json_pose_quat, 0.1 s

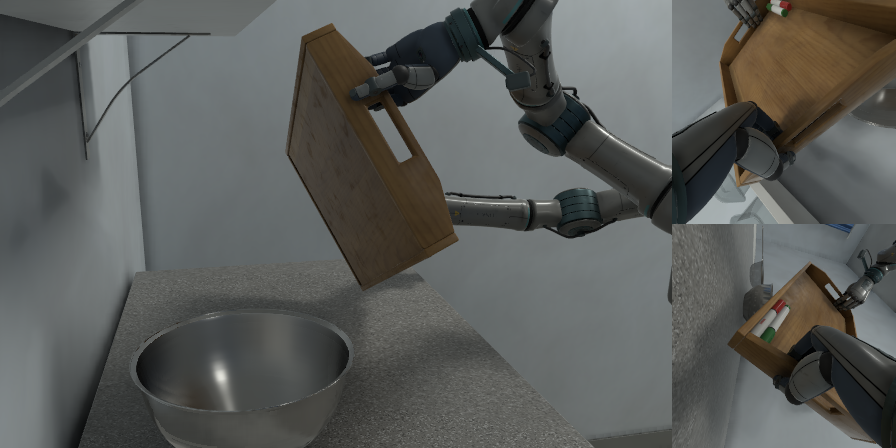R 656 272 116, 62 70 -36, -56 72 41, 5, tips 15 38 121, 19 58 122, 4 58 123, -13 58 120, -28 56 107. L 462 573 414, 49 84 -22, -69 53 49, 5, tips 15 -38 121, 21 -58 122, 4 -58 123, -12 -58 120, -28 -57 107. Camera 62 1227 455, 53 -81 -25, -84 -55 0
{"right": {"position": [0.656, 0.272, 0.116], "rotation": [0.451, -0.157, 0.809, 0.343], "gripper": 0.005, "thumb": [0.015, 0.038, 0.121], "index": [0.019, 0.058, 0.122], "middle": [0.004, 0.058, 0.123], "ring": [-0.013, 0.058, 0.120], "little": [-0.028, 0.056, 0.107]}, "left": {"position": [0.462, 0.573, 0.414], "rotation": [0.442, -0.201, 0.755, 0.441], "gripper": 0.005, "thumb": [0.015, -0.038, 0.121], "index": [0.021, -0.058, 0.122], "middle": [0.004, -0.058, 0.123], "ring": [-0.012, -0.058, 0.120], "little": [-0.028, -0.057, 0.107]}}

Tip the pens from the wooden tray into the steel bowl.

{"right": {"position": [0.655, 0.266, 0.128], "rotation": [0.459, -0.160, 0.811, 0.326], "gripper": 0.000, "thumb": [0.019, 0.075, 0.097], "index": [0.020, 0.037, 0.113], "middle": [0.005, 0.044, 0.116], "ring": [-0.012, 0.049, 0.116], "little": [-0.028, 0.056, 0.108]}, "left": {"position": [0.458, 0.578, 0.411], "rotation": [0.453, -0.212, 0.756, 0.423], "gripper": 0.000, "thumb": [0.021, -0.076, 0.096], "index": [0.020, -0.038, 0.113], "middle": [0.005, -0.044, 0.116], "ring": [-0.012, -0.050, 0.117], "little": [-0.028, -0.056, 0.107]}}
